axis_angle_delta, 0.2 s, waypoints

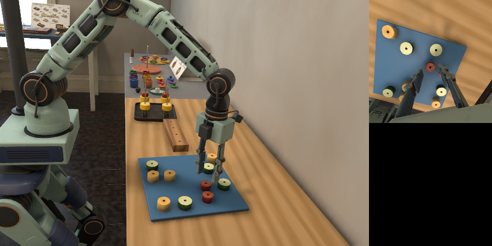R 525 -221 78, 0 0 -100, 58 -81 0, 48. Base. Camera 278 -940 578, 20 89 -42, 98 -17 9

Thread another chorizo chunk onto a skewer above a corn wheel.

position: 0.0 0.0 -2.1; rotation: -0.77 -0.59 -0.24 0.1
base: 0.0 0.0 0.0
